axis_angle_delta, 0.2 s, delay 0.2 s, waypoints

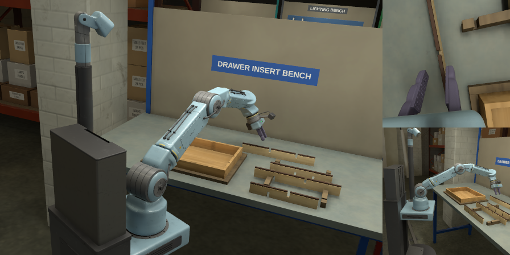R 769 14 976, 21 -50 -84, -92 -40 1, 30. Base. Camera -686 -907 1631, 68 65 -35, 71 -70 6

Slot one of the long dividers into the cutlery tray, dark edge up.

position: 0.0 0.0 -0.5; rotation: -0.22 -0.87 -0.44 0.2
base: 0.0 0.0 0.0
